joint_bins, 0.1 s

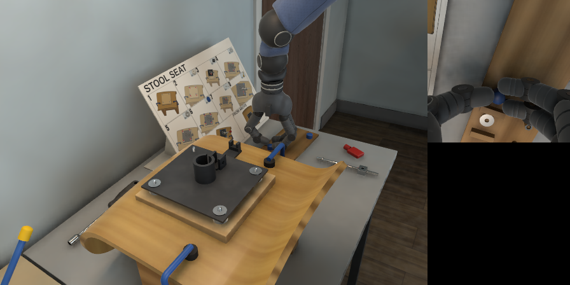R joints 23 123 -76 102 -38 20 -59, 209 -944 19, -1 0 -100, -80 61 1, 7, tips 0 -17 159, 15 8 158, -15 16 161. Torso joints 600. Base. Camera 601 -107 625, -21 -81 -54, -95 29 -7

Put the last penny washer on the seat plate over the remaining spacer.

128 130 129 129 127 129 128 15 128 127 128 128 129 128 128 130 128 128 128 128 128
